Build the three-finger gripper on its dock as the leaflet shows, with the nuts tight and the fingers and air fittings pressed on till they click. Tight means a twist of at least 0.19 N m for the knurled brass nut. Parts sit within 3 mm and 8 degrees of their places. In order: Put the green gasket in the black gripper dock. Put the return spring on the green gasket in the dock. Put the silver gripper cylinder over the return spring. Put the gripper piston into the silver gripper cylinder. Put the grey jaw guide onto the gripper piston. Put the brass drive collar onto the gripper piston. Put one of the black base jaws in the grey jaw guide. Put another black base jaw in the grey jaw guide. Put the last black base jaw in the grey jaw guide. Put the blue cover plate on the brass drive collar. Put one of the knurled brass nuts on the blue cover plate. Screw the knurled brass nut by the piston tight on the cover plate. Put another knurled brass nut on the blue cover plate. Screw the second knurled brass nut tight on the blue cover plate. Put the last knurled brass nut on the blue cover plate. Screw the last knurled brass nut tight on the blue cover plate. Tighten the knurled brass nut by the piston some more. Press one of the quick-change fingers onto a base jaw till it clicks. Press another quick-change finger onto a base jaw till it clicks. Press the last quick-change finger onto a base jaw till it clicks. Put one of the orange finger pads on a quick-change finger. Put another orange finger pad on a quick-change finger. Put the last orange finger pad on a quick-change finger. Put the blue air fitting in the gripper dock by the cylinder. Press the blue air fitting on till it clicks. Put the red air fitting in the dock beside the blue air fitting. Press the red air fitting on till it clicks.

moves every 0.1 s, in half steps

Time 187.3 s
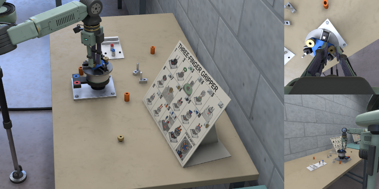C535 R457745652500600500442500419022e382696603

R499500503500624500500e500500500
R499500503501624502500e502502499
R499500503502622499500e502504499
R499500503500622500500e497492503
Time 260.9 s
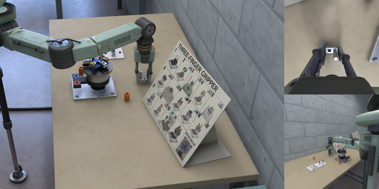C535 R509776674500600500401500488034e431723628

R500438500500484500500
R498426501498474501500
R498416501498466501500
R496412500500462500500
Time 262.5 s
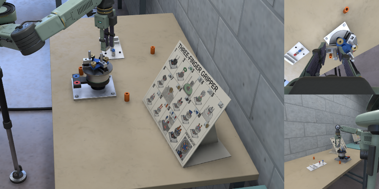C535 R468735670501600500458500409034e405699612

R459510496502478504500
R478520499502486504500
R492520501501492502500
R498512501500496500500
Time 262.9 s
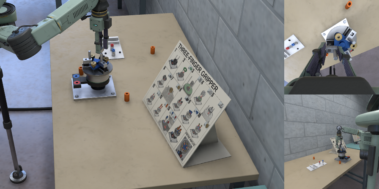C535 R463738670500600500467500406034e402702609

R500504500500498500500
hold
hold
R502506499
R504512498
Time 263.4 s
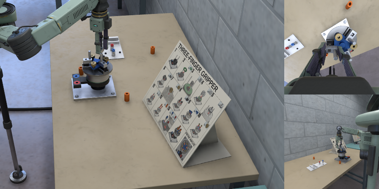C535 R463739670500600500467500406034e402702608

R504514498
R502510499
R500508500
R500508500
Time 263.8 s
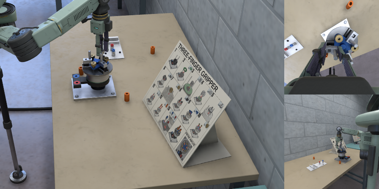C535 R464741670500600500467500406034e402704608

R500510500
R500510500
R500512500
R500512500
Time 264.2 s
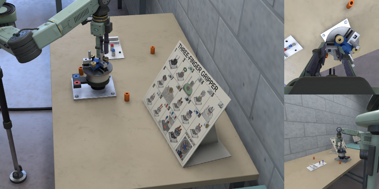C535 R464744670500600500467500406034e402705608

hold
R500504500
hold
R500504500498500501500
hold
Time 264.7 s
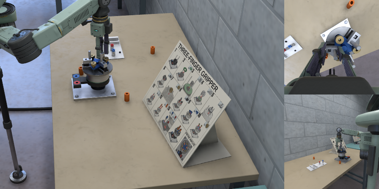C535 R464744670500600500467500406034e402705608

R500508500
R499510498
R499514498
R500516500
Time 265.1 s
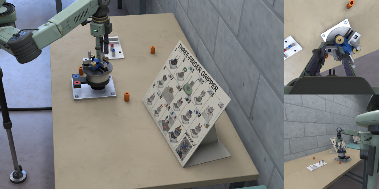C535 R464744670500600500467500406034e402705607

R500518500
R500518500
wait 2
R500510500
R500504500
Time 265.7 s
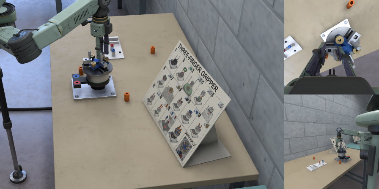C535 R464744670500600500467500406034e402705608

R500498500
R500494500
hold
R500494500
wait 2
R500496500
R500498500500500500510
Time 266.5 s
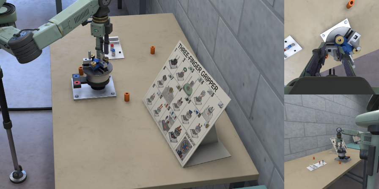C535 R464744670500600500467500406034e402705608

R500498500500500500507
hold
hold
hold
hold
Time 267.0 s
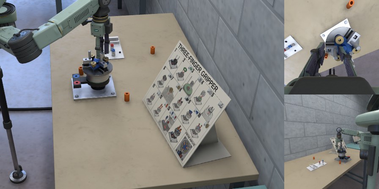C535 R464744670500600500467500406041e402705608

R500490500
R500476500
R500460500
R500452500
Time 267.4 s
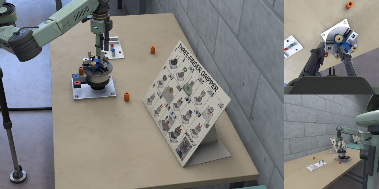C535 R464739670500600500467500406041e402703608

R498448501
R500446500
R502442499
R506444493
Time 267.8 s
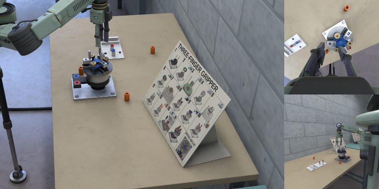C535 R464728670500600500467500406041e402697611

R523468473
R545500453
R558536438
R563556434e502514495
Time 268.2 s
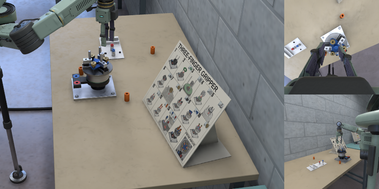C535 R472727661499600500467500406041e404698611

R561562435e497502497
R562562432e503510497
R562566432
R560572437
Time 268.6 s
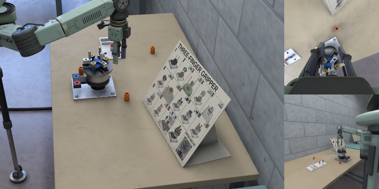C535 R484739648499600500467500406041e406701611

R549584447
R536590463
R521590478
R509582492
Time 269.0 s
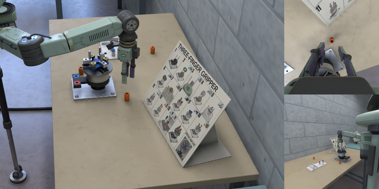C535 R492757639499600500467500406041e409711610

R501562497
R500544500
R500526500
R500514500
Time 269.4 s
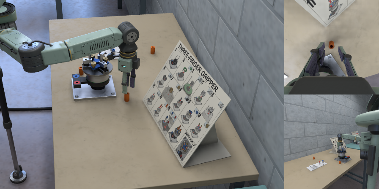C535 R492767639500600500467500406041e408715608

R500506500
hold
hold
hold
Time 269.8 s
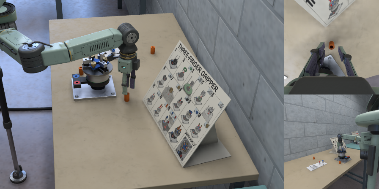C535 R492768639500600500467500406041e408716608

R500524500
R500544500
R499546498
R500528500
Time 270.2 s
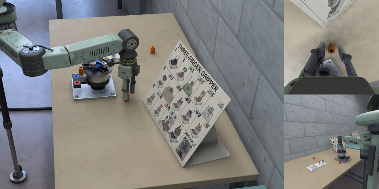C535 R492775639500600500467500406041e408719608

R498516501
R500508500
hold
R500500500
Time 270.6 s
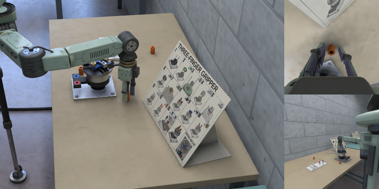C535 R492776639500600500467500406041e408720608

R500500500500498500477
hold
hold
hold
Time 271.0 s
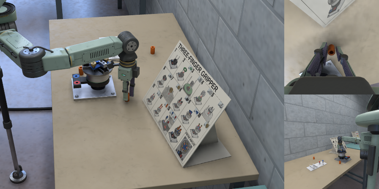C535 R492776639500600500468500405022e408720608

hold
hold
hold
hold
R500478500
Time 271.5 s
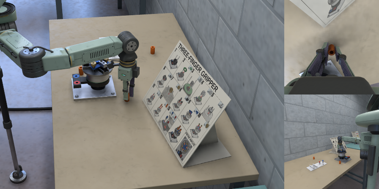C535 R492776639500600500468500405019e408720608

R500454500
R500426500
R498408501
R498392501
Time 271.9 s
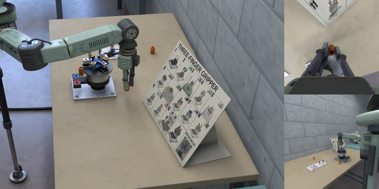C535 R492760639500600500468500405019e408714609

R499386503
R495382504
R488384507500500500500
R468398518
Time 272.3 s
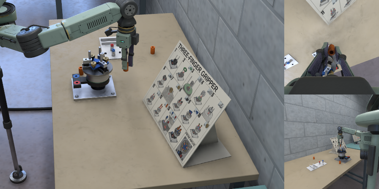C535 R490737640500600500468500405019e408702612

R447410529
R423436544
R411460551
R414478548
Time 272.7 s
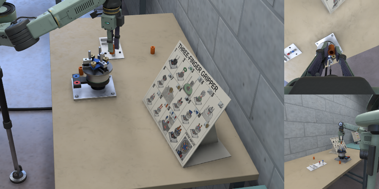C535 R475724649501600499468500405019e400694611

R426488540
R449504528
R470518517
R490522507
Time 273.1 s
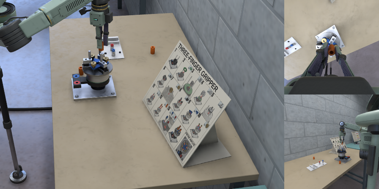C535 R465725654500600499468500405019e394694608

R498516501
hold
hold
hold
R501504502
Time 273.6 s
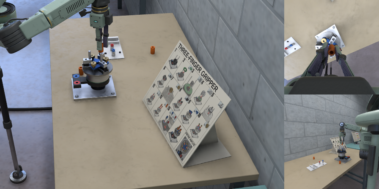C535 R465727654500600500468500405019e394695607

R501508502
R500510500
R500510500
R500510500
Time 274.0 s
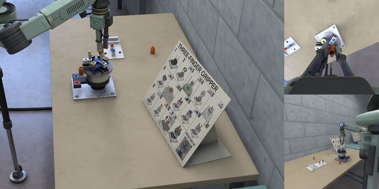C535 R465728655500600500468500405019e394696607

R500510500
R500512500
R500518500
R500524500
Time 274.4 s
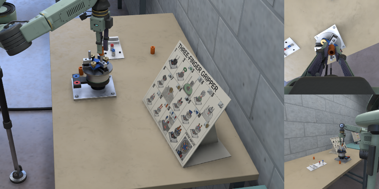C535 R465731655500600500468500405019e394697606

R500530500
R500532500
R500530500e496508495
R500520500
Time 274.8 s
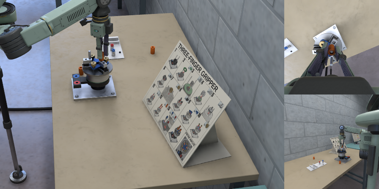C535 R465737655500600500468500405020e394700605

R500510500
hold
hold
R500502500500500500507
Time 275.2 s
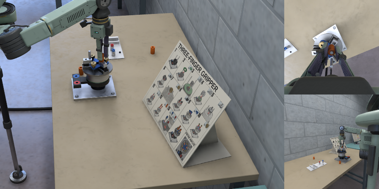C535 R466738655500600500468500405020e393700605

hold
hold
hold
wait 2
R500488500
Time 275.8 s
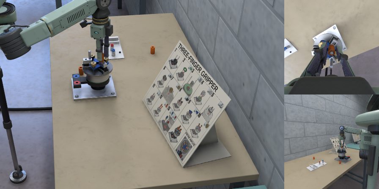C535 R466739655500600500468500405027e393700605

R500476500
R500462500
R500454500
R501446502
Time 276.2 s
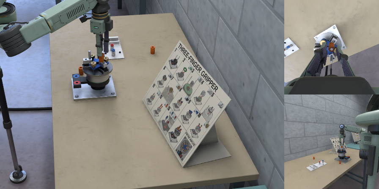C535 R465732655500600500468500405027e394697606

R507446510500500500514
R525464537
R542490563
R554518581
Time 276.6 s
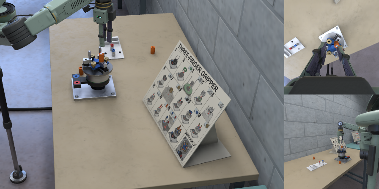C535 R470724661500600500468500405038e400692612

R558530586
R558540584
R557542582
R555544583e565508555
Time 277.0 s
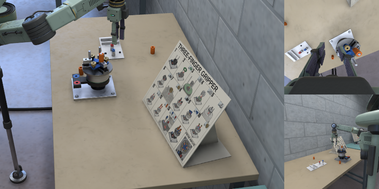C535 R481731678499600500468499405041e415693622

R556544585e562510558
R556544585
R557544582
R558544584
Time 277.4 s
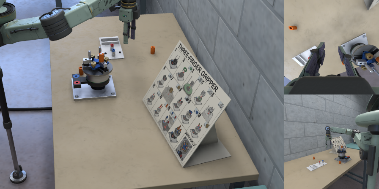C535 R493740696499600500468499405041e428696636

R556544585
R555544583
R558546584
R558546584
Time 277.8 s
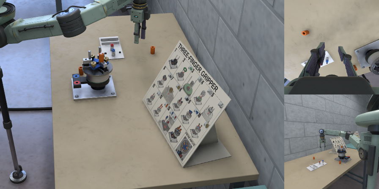C535 R504749713499600500468499405041e439702652

R558544584
R554544581
R553546579
R548548573
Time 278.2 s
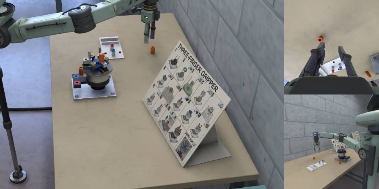C535 R515758730499600500468500405041e446708673

R540544559
R527538538
R517532519
R509524507
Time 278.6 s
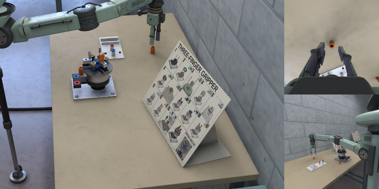C535 R521766739500600500468500405041e448714687

R503514501
R500506500
hold
hold
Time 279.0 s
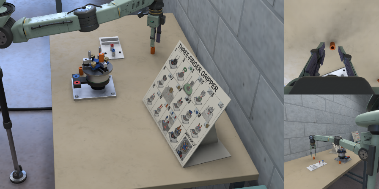C535 R522767739500600500468500405041e448714687

R497524497
R491546495
R494548496
R497528499
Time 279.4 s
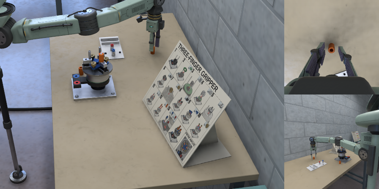C535 R521774738500600500468500405041e449717684

R500514500
R499508498
hold
R500502500
